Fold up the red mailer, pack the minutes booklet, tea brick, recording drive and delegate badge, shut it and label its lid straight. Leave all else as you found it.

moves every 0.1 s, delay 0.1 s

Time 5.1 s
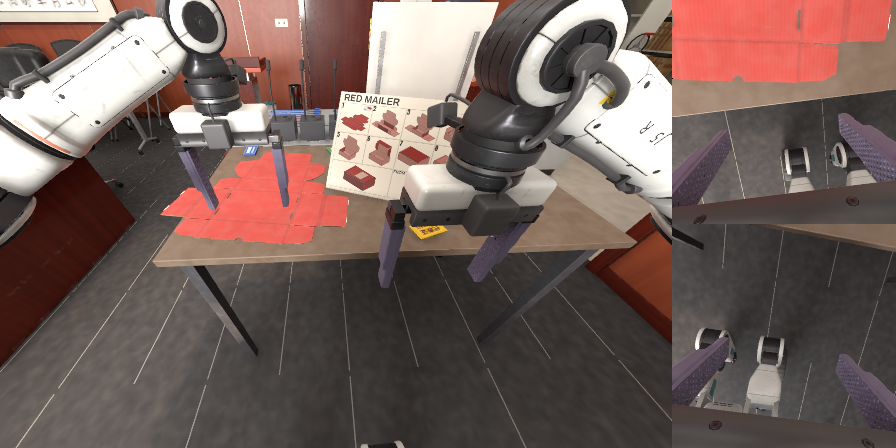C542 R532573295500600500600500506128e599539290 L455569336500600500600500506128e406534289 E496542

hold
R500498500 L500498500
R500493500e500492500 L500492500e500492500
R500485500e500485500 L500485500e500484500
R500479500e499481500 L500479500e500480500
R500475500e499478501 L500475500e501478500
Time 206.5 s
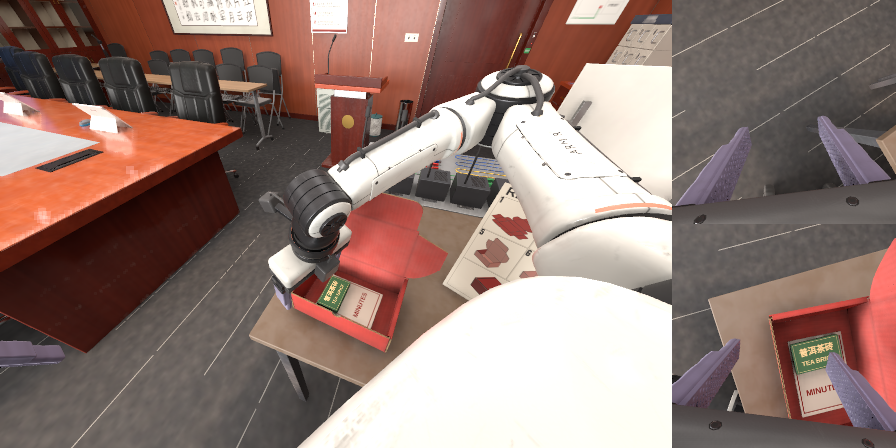C541 R481604312489597523575493566103e553524333 L385594268492594532568482571080e374530173 E464542

R494498493500506499500 L456491473498493505500
L456491473498494506500
L456492472498494506500e507502481
L456492472498494505500
L457491473498494505500
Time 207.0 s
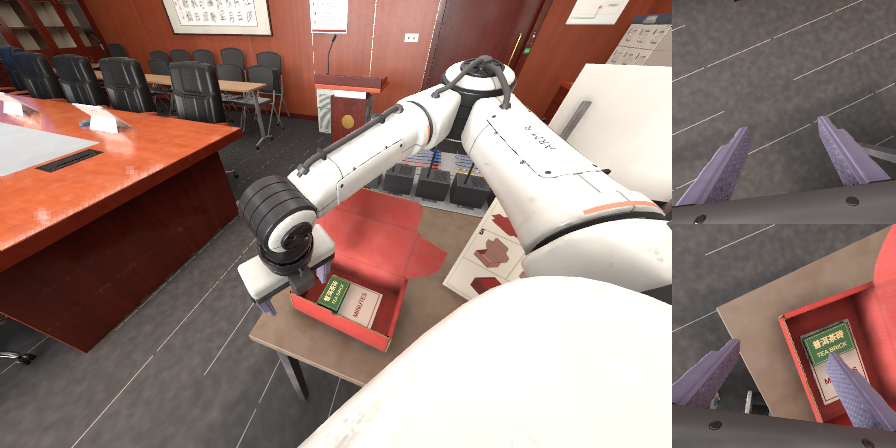C541 R478603308493597525582491556103e543522332 L360589253479594527561490579080e377533160 E464542

L457492473498494506500
L457492473498494506500
L460492474499494505500
L471494481499495504500
L481496488499497503500
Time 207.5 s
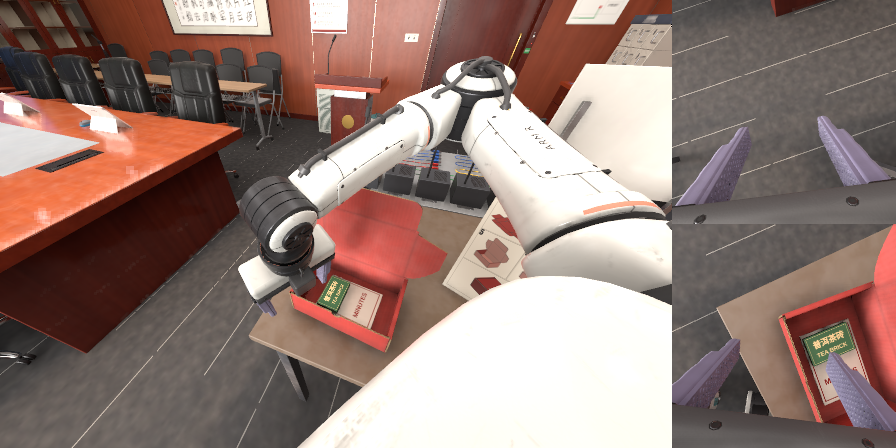C541 R478603308493597525582491557103e544522332 L336584238468592522552498585080e380536153 E464542

L491498495500499502500
L497499499
hold
hold
hold
hold
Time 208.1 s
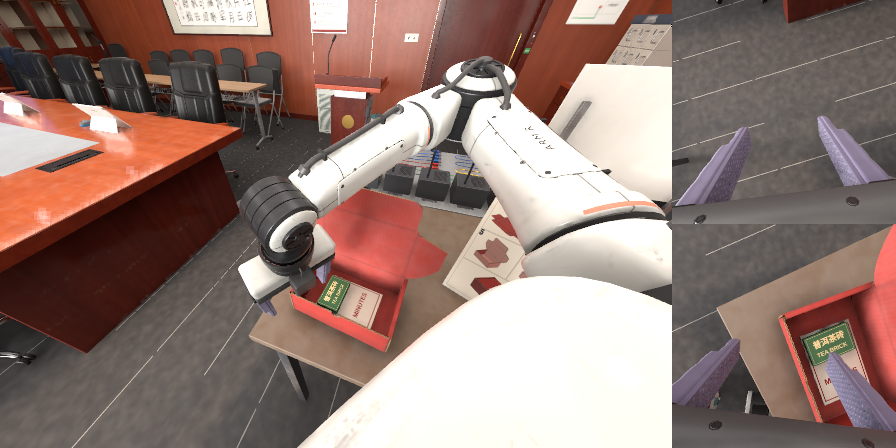C541 R478603308493597525582491557103e544522332 L331583235465591521550499587080e381536152 E464542

hold
hold
L501500500
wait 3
E508500
E532500
E565500
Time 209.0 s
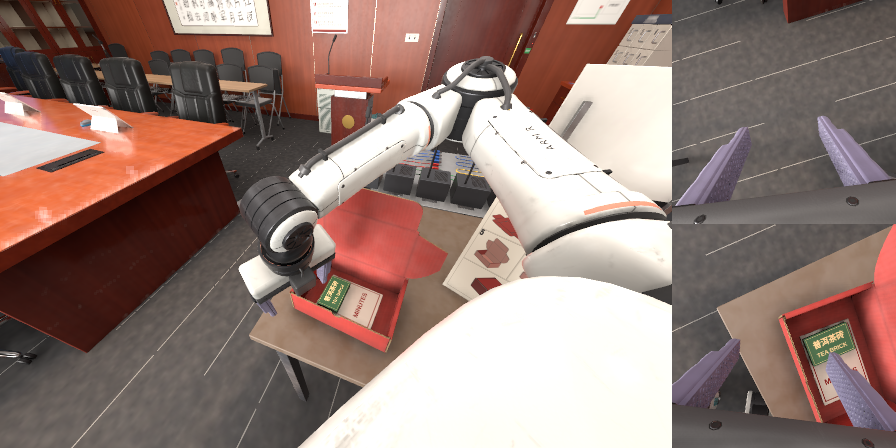C541 R478603308493597525582491556103e544522332 L331583236465591521550499586080e380536153 E464542

E596500
E612500
E610500
E589500
E556500
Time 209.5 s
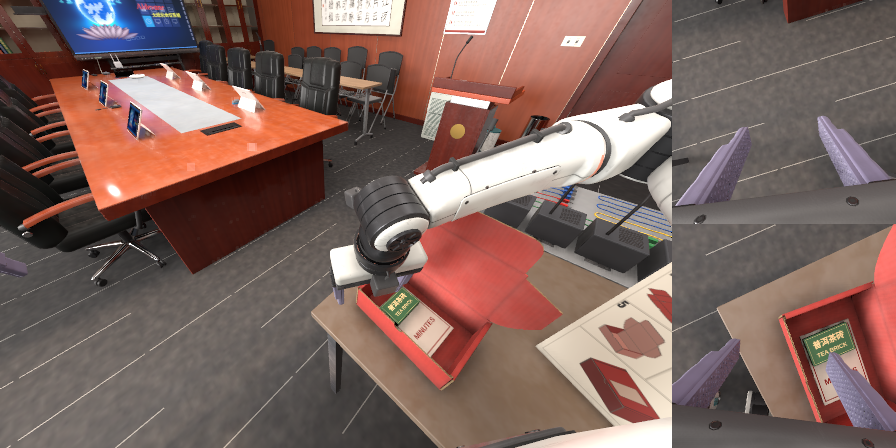C541 R518603307505597525599491512103e588522298 L354583311479591535584499553080e359536214 E492542

hold
hold
hold
hold
hold
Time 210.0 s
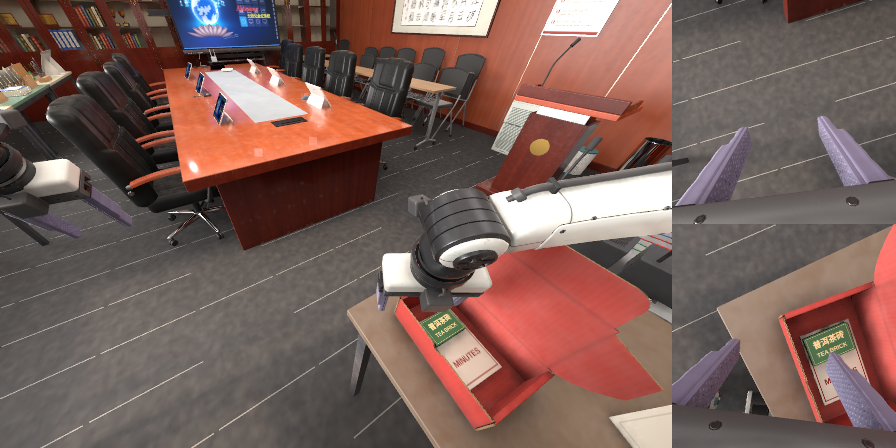C541 R534603301510597523599491492103e600522279 L373583337486591538593499536080e360536241 E503542

hold
B500500501
B500500507
B500500518
B500500531
R499500500 L499500499 B500500543
B500500553
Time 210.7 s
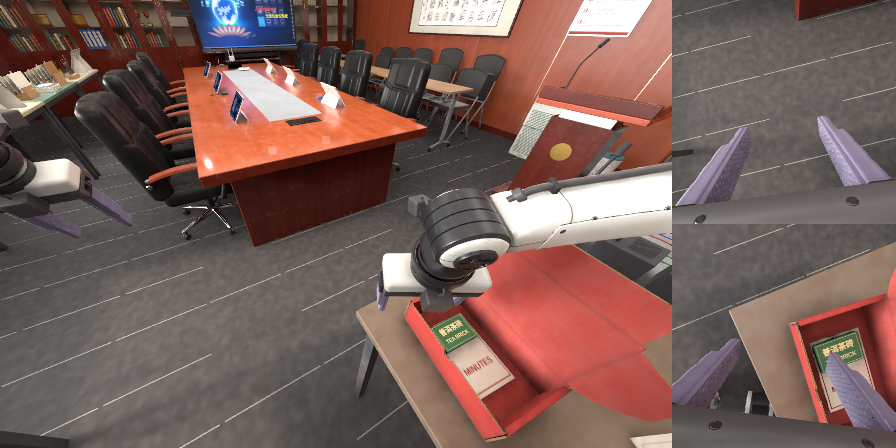C541 R534603301510597523599491492103e601522277 L373583337486591538593500536080e360536243 E503542

R499500500 L499500499 B500500561
B500500567
L499500500 B500500571
B500500573
B500500573
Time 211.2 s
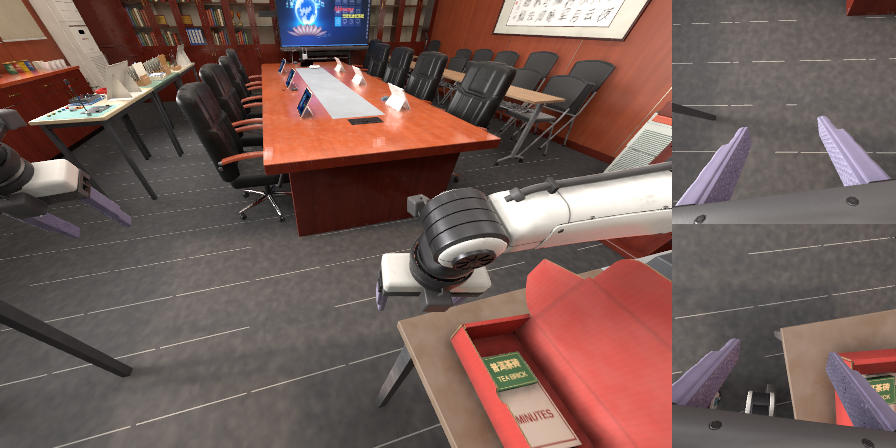C541 R533603302510597523599491492103e602522276 L373583337486591538593499536080e361536244 E503542

B500500570
B500500564
B500500557
B500500548
B500500537
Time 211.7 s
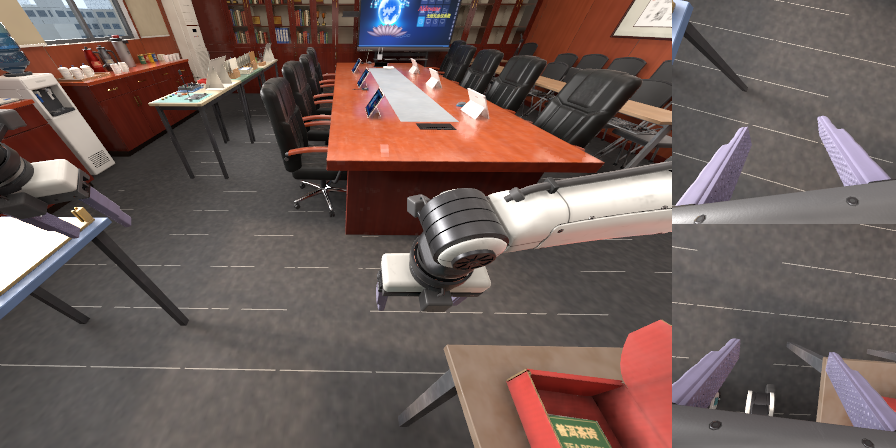C541 R533603302510597523599491492103e601522277 L373583337486591538593499536080e360536243 E503542

L501500501 B500500525
B500500513
R501500500 L502500501 B505500504
B518500500
B533500499
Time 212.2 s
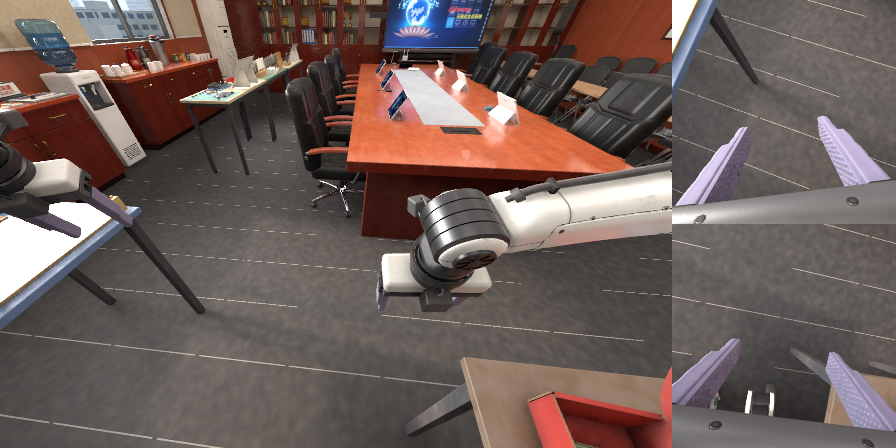C541 R534603302510597524599491492103e600522279 L373583337486591539593499536080e360536241 E503542

B545500500
B550500500
B547500500
B538500501
B524500501
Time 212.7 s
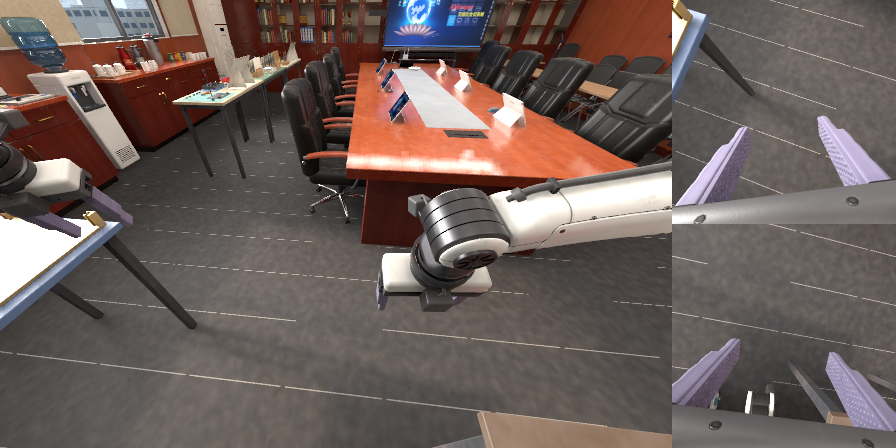C542 R534603301510597523599491492103e600522276 L373583337486591538593500536080e359536238 E503542

B508500500
B499500496
B497500492
B499500487
B500500482
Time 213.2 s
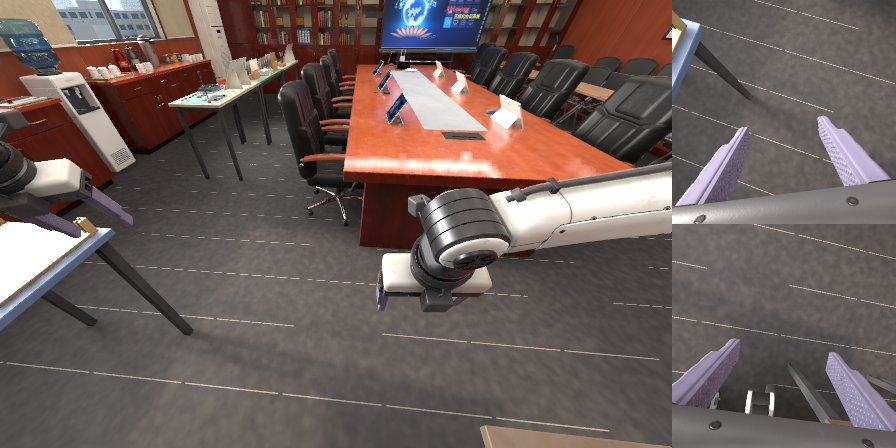C541 R534603302510597523599491492103e599522280 L373583337486591538593499536080e360536241 E503542

B501500477
R501500499 L500499500 B501500473
B501500468
L501500501 B500500464
B500500459
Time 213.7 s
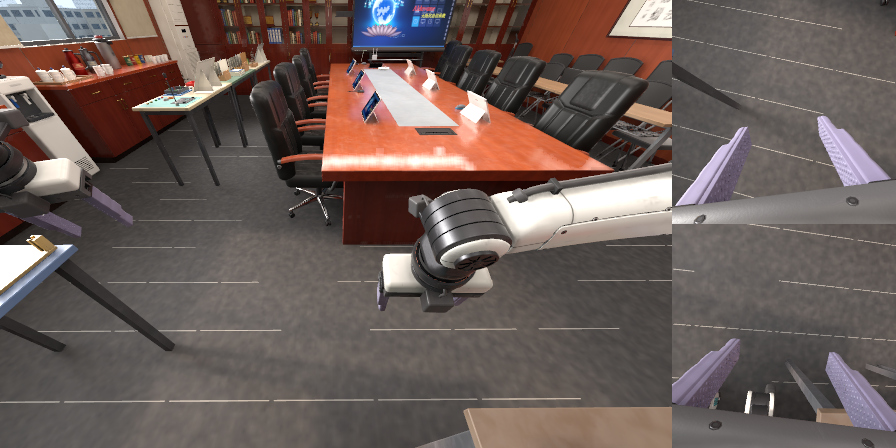C541 R534603301510597523599491492103e599522280 L373583337486591538593499536080e359536239 E503542

B500500455
B500500451
B500500447
B500500443
B500500440
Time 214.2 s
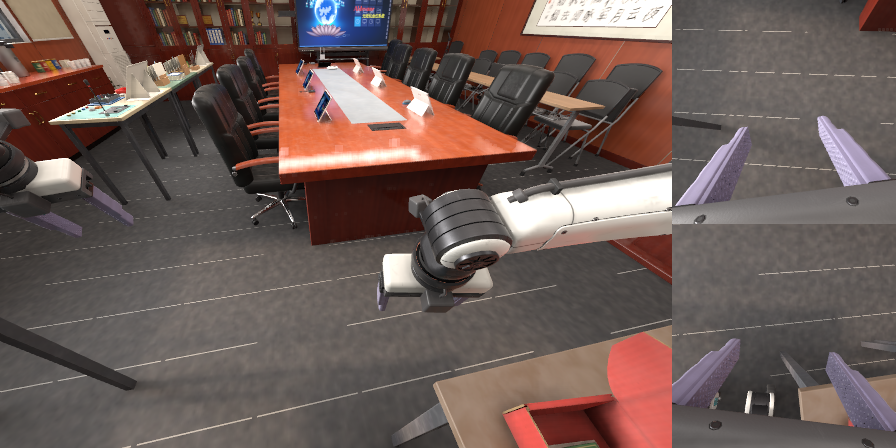C541 R534603301510597523599491492103e598522281 L374583337486591538593499536080e359536238 E503542

L501500501 B500500437
B500500433
B500500430
R501500500 B500500428
B500500426
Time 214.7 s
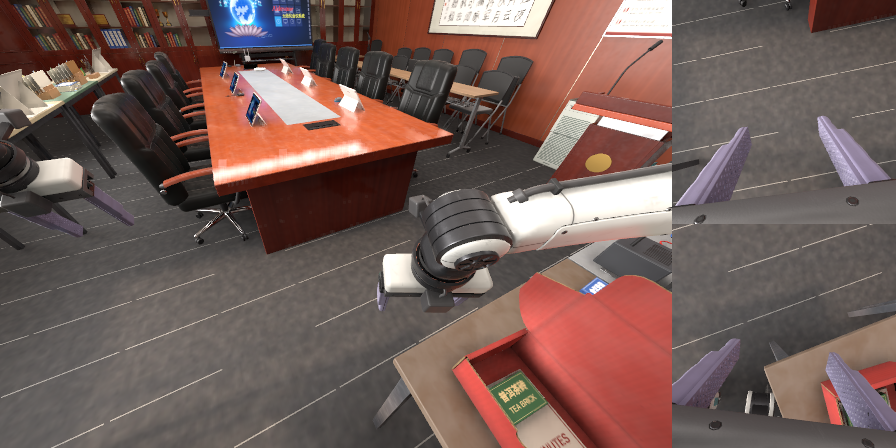C541 R534603301510597523599492492103e598522282 L374583337486591538593499536080e359536238 E503542

B500500423
B500500421
B500500420
B500500418
B500500417
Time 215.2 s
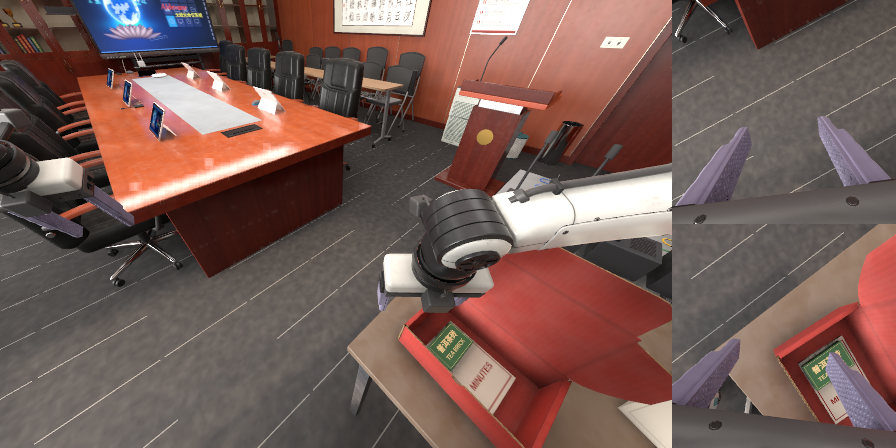C541 R534603301510597523599492492103e598522282 L374583337486591538593500536080e359536237 E503542

B500500417
B500500416
B500500416
B500500416
B500500416
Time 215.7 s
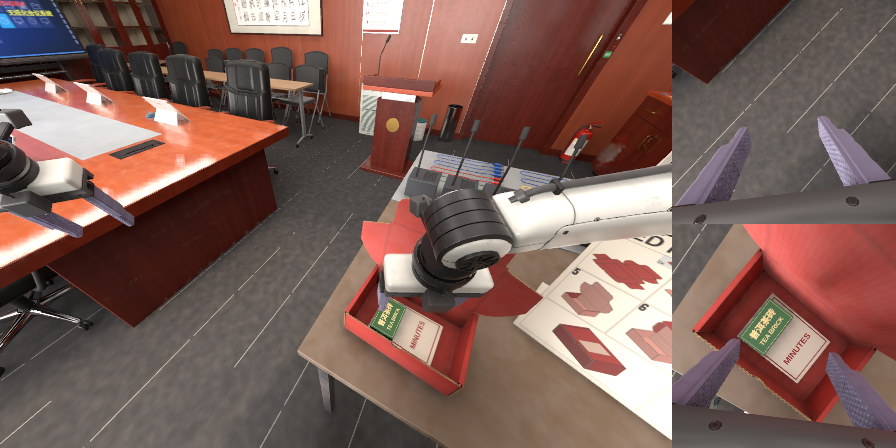C541 R534603301510597523599492492103e598522282 L374583337486591538593500536080e359536237 E503542

B500500417
B500500418
B500500419
B500500421
B500500423
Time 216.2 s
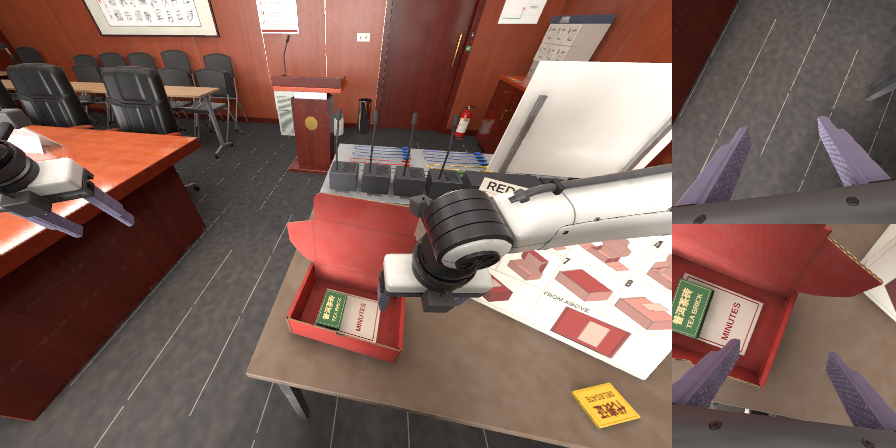C541 R534603301510597523599492492103e598522282 L374583337486591538593500536080e359536238 E503542

B500500425
B500500427
B500500429
B500500432
B500500435
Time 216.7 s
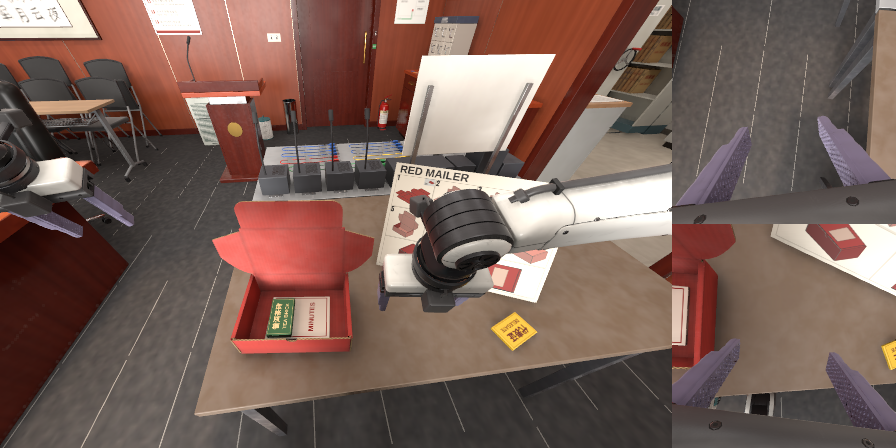C541 R534603301510597523599492492103e598522281 L374583337486591538593500536080e359536238 E503542

B500500439
B500500442
B500500446
B500500450
L499500499 B500500454
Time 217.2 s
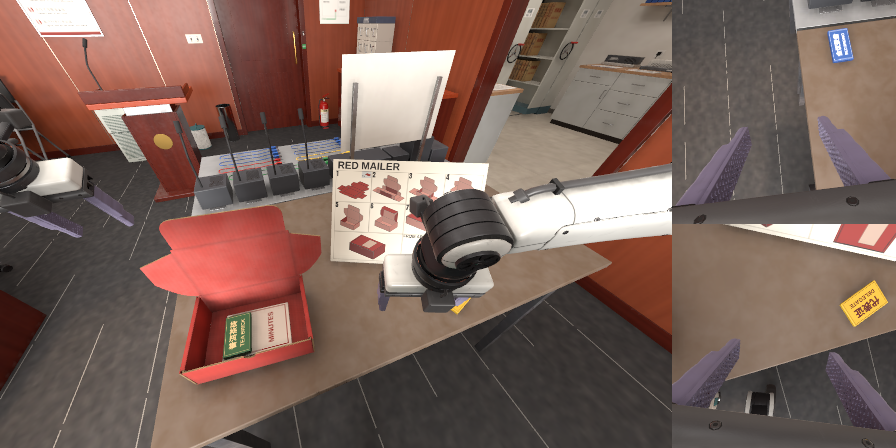C541 R534603301510597523599492492103e599522281 L374583337486591538593500536080e359536239 E503542

R499500500 B500500457
B500500462
B500500467
B500500471
B500500475
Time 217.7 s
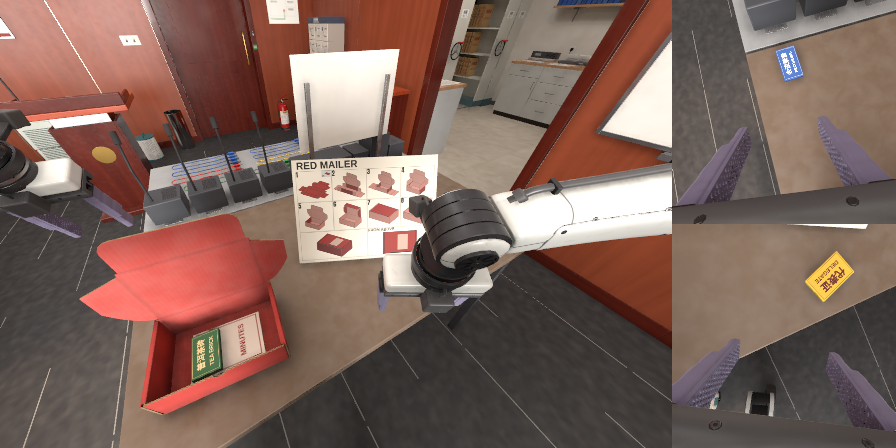C541 R534603301510597523599491492103e599522280 L374583337486591538593500536080e359536240 E503542

B500500481
B500500486
R499500500 L499500499 B500500490
hold
hold
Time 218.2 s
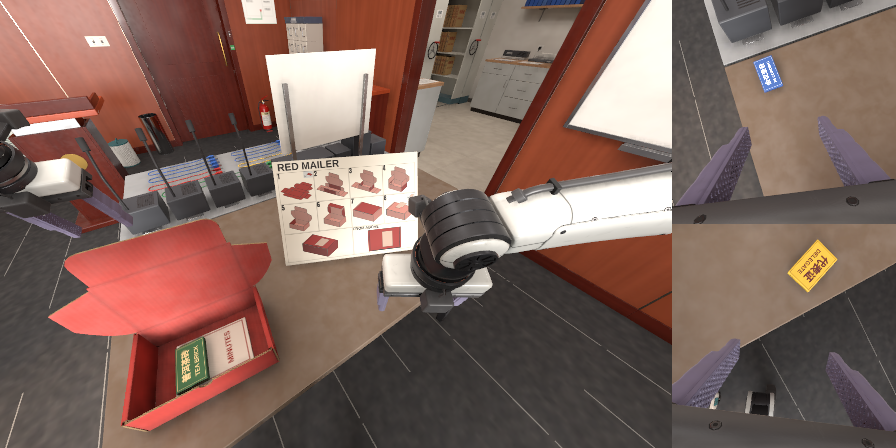C541 R534603301510597523599491492103e600522279 L373583337486591538593500536080e360536241 E503542

R500500501500501500482 L499501501
R503503508501503500500 L497506505501499500500
R507507518502507500500 L493512511501498501500
R512513531504513500500 L487522520502496502500
R516517542505517500500 L482530528504494503500
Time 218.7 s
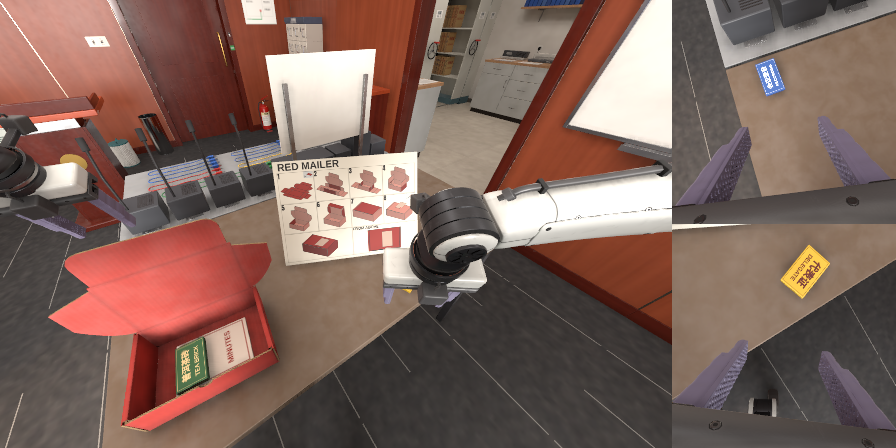C541 R536606307512596525598492484085e600523279 L371587341484591539592500538080e360536243 E503542

R518519547506519500500e494511506 L480534531504494503500
R518519549508520500500e493512507 L479535532505494503500
R518519549508520501500e492512507 L478536532506493503500
R517518545508518501500 L478535532506493503500
R513513535507514501500 L479534532505494503500
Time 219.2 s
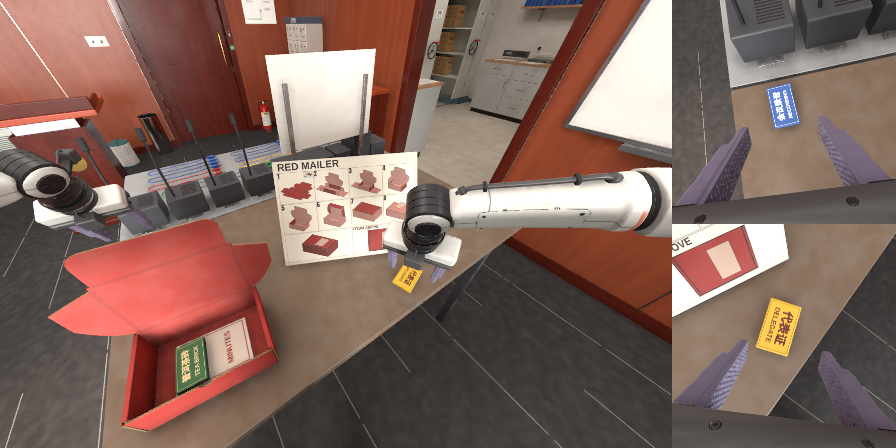C541 R546616333522593529585496448085e597530283 L360606358474586544587501550080e364537254 E503542

R509508523505509501500 L482532530505495502500
R505504511503504500500 L486524523504496502500
R501500503 L490515514503497502500
R499499500 L495507506
hold
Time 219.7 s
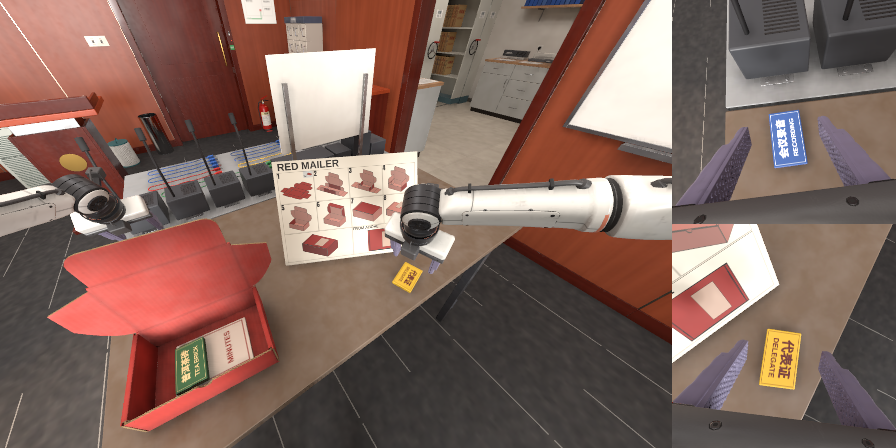C541 R550619341525591532579500439085e594534284 L352619370468582547583500556080e370542267 E503542

R500500500 L500500501
hold
hold
R501512501 L498511502e503502504
R502524503 L497524504e507506510
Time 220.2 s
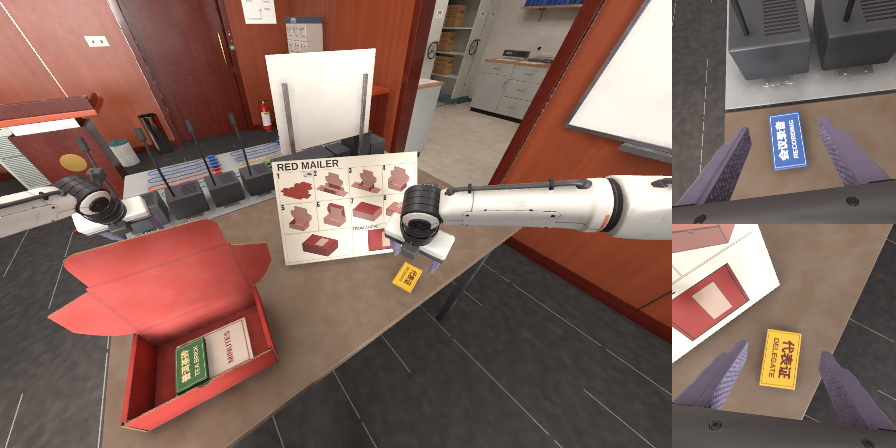C541 R550620342525591532579500439085e594534284 L352620371468582547583500556080e370542267 E503542

R503532504500501500500 L496532506e510511513
R503533504 L497532505e510514512
R502526502 L498525502e507511507
R500516501 L499515500
R499506500 L500506500
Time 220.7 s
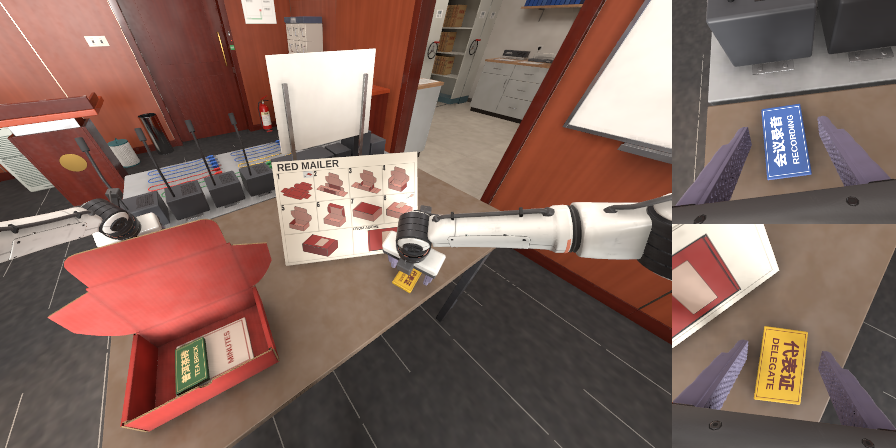C541 R551636343526591532578500438085e592542286 L350635373468582547583500556080e375548273 E503542

R500501500
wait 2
R500500500500500500460 L500500500500500500460
R500500500500500500460 L500500500500499500460
R500500500500500500460 L500500500500499500460
hold
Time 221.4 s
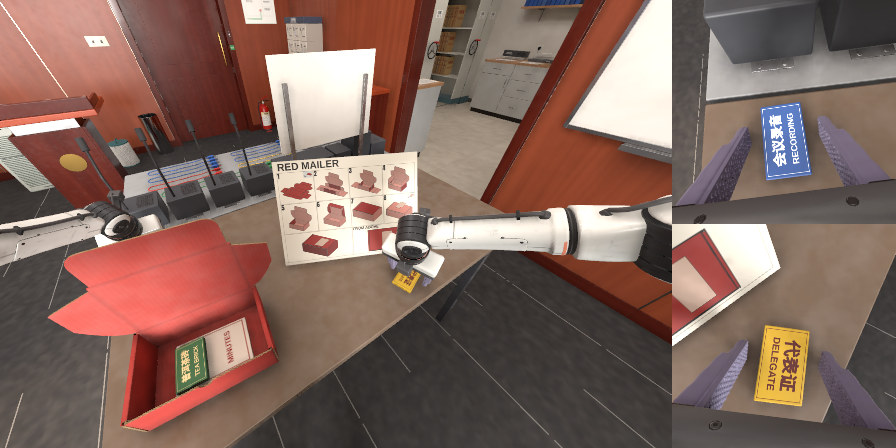C541 R551636343525591532578500438085e592543286 L351636373467582547582500557080e376548274 E503542

hold
R500500500500500500460 L500500500500501500460
R500500500500500500490 L500500500500501500490
R500500500500500500490 L500500500500500500490
R500500500500500500490 L500500500500500500490
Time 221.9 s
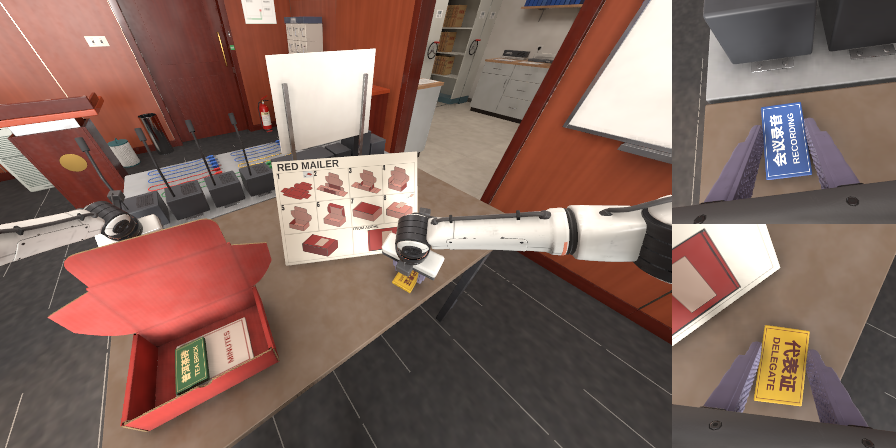C541 R551636343525591532578500438054e592543286 L351636373468582547583500556049e376548274 E503542

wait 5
R500494499 L500492499
R501486498500499500500 L501484497500501500500
R502476492499495500500 L504475490499505498500
R503468485498490499500 L506468481498510496500
R505465477497484497500e521474486 L510465471498516495500
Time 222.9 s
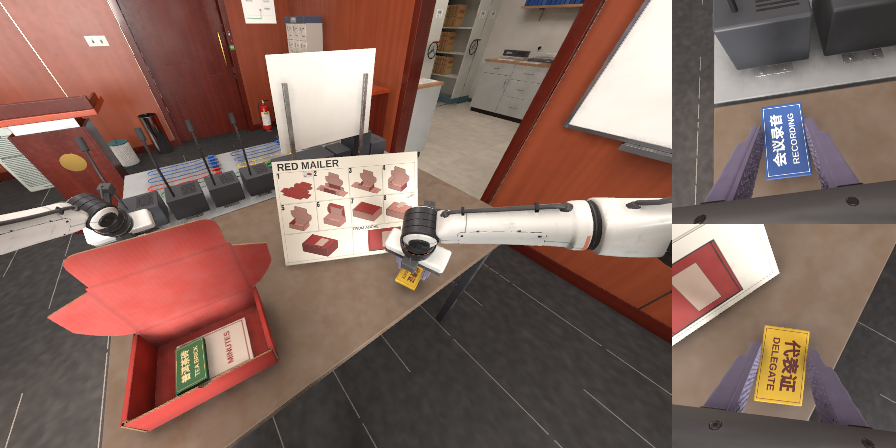C541 R551629340524591533582499443054e595540284 L352628370471583548586500552049e372545269 E503542

R507465470497481496500e525473481 L513467464497520494500
R508467468497480496500e525476478 L513469462498522494500
R507471470497481496500 L513471465499521494500
R505479477497485497500 L510478474500516495500
R503486486498491498500 L507486483500510497500
